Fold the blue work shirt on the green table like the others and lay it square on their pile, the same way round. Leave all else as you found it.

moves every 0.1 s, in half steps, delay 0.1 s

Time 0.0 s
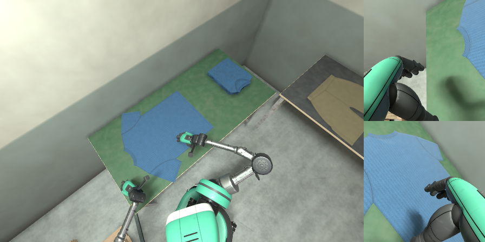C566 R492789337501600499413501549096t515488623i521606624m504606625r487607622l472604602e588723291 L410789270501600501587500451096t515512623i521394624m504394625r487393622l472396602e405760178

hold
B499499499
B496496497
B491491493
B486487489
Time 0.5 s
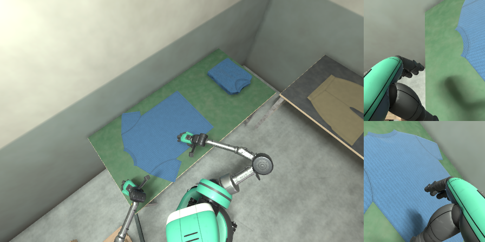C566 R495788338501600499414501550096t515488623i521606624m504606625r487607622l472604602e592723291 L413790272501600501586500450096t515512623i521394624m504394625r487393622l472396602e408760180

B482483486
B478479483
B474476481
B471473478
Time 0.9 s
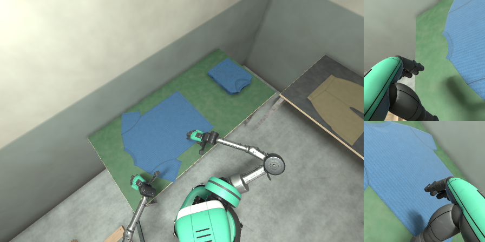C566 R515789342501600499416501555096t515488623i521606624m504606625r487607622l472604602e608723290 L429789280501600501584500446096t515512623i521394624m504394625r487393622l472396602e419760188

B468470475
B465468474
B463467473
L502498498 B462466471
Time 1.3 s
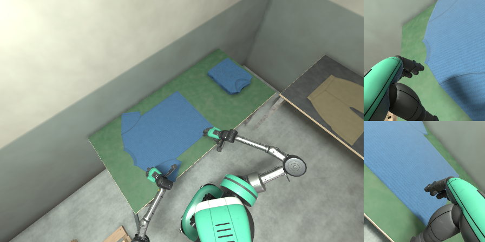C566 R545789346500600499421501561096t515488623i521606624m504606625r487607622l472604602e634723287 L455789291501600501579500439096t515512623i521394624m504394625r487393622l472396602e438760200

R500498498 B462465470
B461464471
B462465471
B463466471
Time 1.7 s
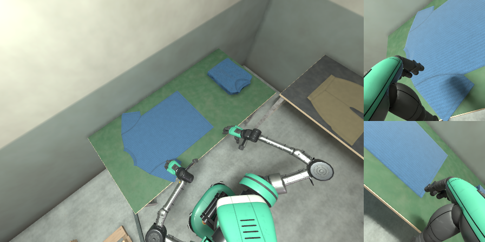C566 R580789348500600499426501568096t515488623i521606624m504606625r487607622l472604602e663723281 L485789301501600501574500432096t515512623i521394624m504394625r487393622l472396602e459760212

B464467473
B466469475
B470472477
B473475479
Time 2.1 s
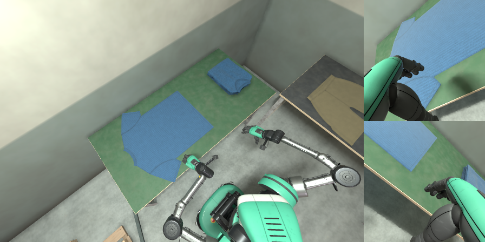C566 R610788347500600499432501573096t515488623i521606624m504606625r487607622l472604602e688723273 L512789307500600501568500427096t515512623i521394624m504394625r487393622l472396602e479760221

B476478482
B480481484
B484485488
B489489491
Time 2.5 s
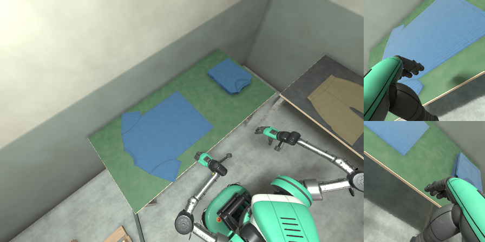C566 R629788345500600499436501576096t515488623i521606624m504606625r487607622l472604602e703723268 L529789310500600501565500424096t515512623i521394624m504394625r487393622l472396602e492760225

B494494495
hold
hold
hold
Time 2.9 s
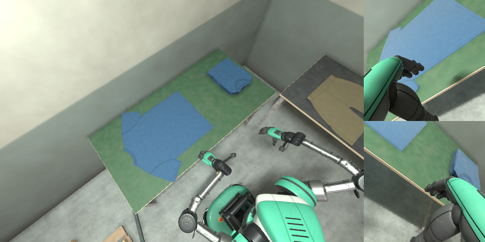C566 R631788344500600499436501577096t515488623i521606624m504606625r487607622l472604602e705723267 L531789311501600501564500423096t515512623i521394624m504394625r487393622l472396602e494760226

hold
hold
hold
R498500502
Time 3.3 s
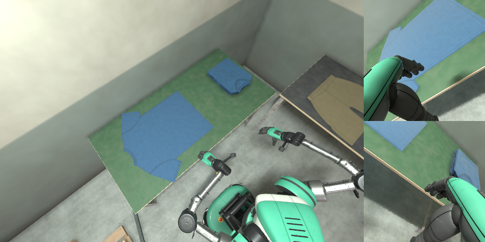C566 R632788344500600499436501577096t515488623i521606624m504606625r487607622l472604602e705723267 L531789311501600501564500423096t515512623i521394624m504394625r487393622l472396602e494760226

R496498509
R497498518502500502500e507516518
R495498526501498504500e511528527
R492500531501498506500e512532535
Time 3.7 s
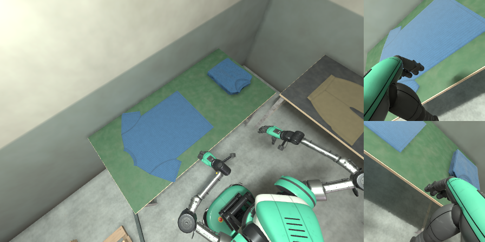C566 R630788348498600500436499577096t515488623i521606624m504606625r487607622l472604602e706726271 L531789311501600501564500423096t515512623i521394624m504394625r487393622l472396602e494761226

R488500538503500507500e510536543
R483502548503500507500e508542551
R479504553503498507500e503550560
R474508558503500507500e500556563
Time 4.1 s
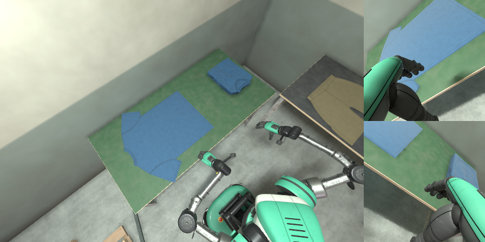C566 R627789358493600501435495576096t515488623i521606624m504606625r487607622l472604602e708735282 L531789311501600501564500423096t515512623i521394624m504394625r487393622l472396602e494761226

R468510561503500507500e493558568
R461516562501500506500e484562574
R455520565499500506500e473564578
R445522565499502504500e465564577
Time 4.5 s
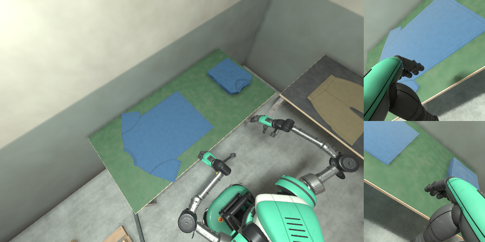C566 R618792372488599500436492576096t515488623i521606624m504606625r487607622l472604602e704749298 L531789311501600501564500423096t515512623i521394624m504394625r487393622l472396602e494760226

R435528561499502504500e454564577
R426528557
R419530551500502500500
R412532544
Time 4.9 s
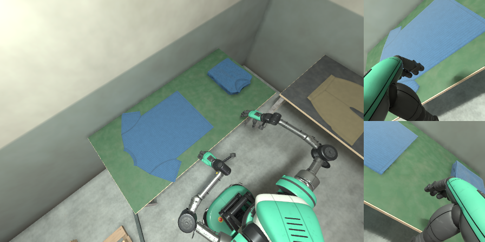C566 R603799384487599499436493577096t515488623i521606624m504606625r487607622l472604602e692763315 L531789311501600501564500423096t515512623i521394624m504394625r487393622l472396602e494760226

R405528537500500498500e417542559
R401526528499500496500e410536552
R400524519e410532544
R400524511501500494500
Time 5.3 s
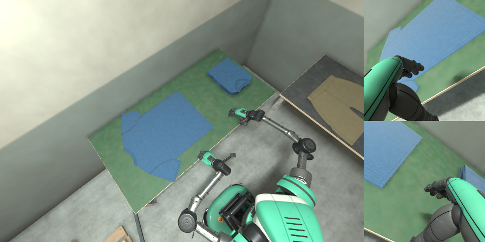C566 R582805390489599497436495577096t515488623i521606624m504606625r487607622l472604602e672771326 L531789311501600501564500423096t515512623i521394624m504394625r487393622l472396602e494760226

R404518504502500492500
R409514497502500492500
R416512492503500494500
R423506489503500494500
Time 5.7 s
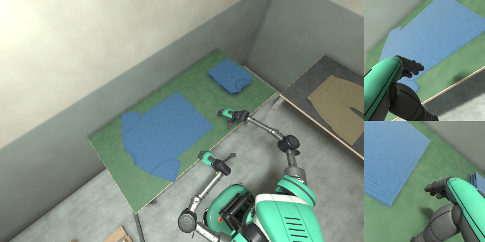C566 R562809390495600497436499577096t515488623i521606624m504606625r487607622l472604602e653775331 L531789311501600501564500423096t515512623i521394624m504394625r487393622l472396602e494760226

R435504487503500494500
R445502487503500494500
R456502487503500494500
R467500490
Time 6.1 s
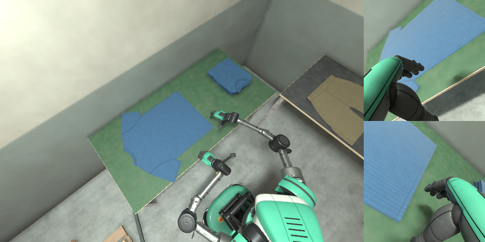C566 R550810388499600499436500577096t515488623i521606624m504606625r487607622l472604602e641775332 L531789311501600501564500423096t515512623i521394624m504394625r487393622l472396602e494760226

R479500494502500498500
hold
R498500498
hold
